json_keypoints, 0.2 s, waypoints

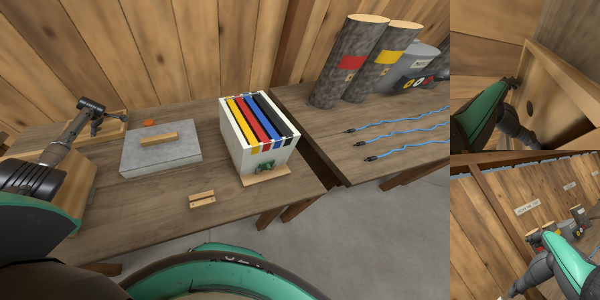R 447 -319 400, 65 74 -20, 75 -57 34, 96, tips 15 -12 123, 21 106 124, 4 106 125, -13 107 122, -28 104 102. L 513 705 18, -28 54 -79, -88 -47 -1, 96, tips 15 21 116, 22 -122 112, 4 -121 112, -12 -129 107, -29 -121 88. Base. Head 10 47. Camera 109 14 496, 61 12 -78, 17 -99 -1
{"right": {"points": [369.1, -407.2, 424.3, 403.3, -285.9, 380.8, 490.3, -351.8, 420.1], "thumb": [15.0, -12.0, 123.1], "index": [21.1, 105.7, 124.2], "middle": [3.9, 106.3, 125.3], "ring": [-12.5, 106.7, 121.6], "little": [-28.1, 104.4, 102.2]}, "left": {"points": [547.2, 639.3, 113.3, 462.2, 677.2, 17.8, 564.5, 731.9, 19.0], "thumb": [15.3, 21.4, 115.7], "index": [21.8, -121.7, 112.4], "middle": [4.4, -121.2, 112.3], "ring": [-12.4, -128.5, 106.5], "little": [-29.5, -120.8, 88.4]}, "base": [0.0, 0.0, 0.000], "head": [0.173, 0.825]}

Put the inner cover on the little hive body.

{"right": {"points": [368.6, -407.6, 424.0, 403.1, -286.4, 380.5, 489.9, -352.4, 420.2]}, "left": {"points": [547.5, 633.0, 145.8, 462.8, 672.7, 50.8, 565.9, 726.0, 52.0], "thumb": [16.0, 55.1, 85.0], "index": [19.3, -142.0, 97.4], "middle": [2.9, -147.5, 98.5], "ring": [-12.3, -128.6, 106.5], "little": [-30.2, -123.3, 85.2]}, "base": [-0.6, 0.9, 0.000]}
